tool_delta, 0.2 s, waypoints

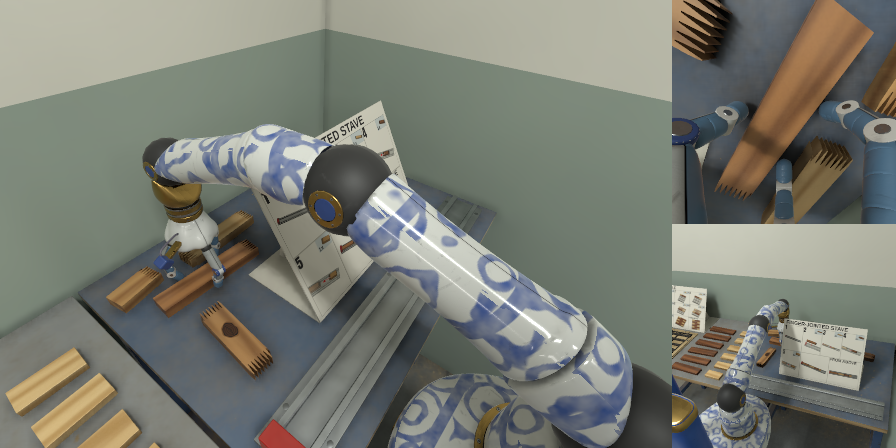R -248 532 453, 0 100 -1, -77 0 63, 77, tips 0 -47 147, 40 23 147, -40 23 147. Base. Camera 556, 3 66 75, 100 -5 0

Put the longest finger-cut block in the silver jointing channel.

R500500499500499500483t500510500i490495500m509495500 B500500500
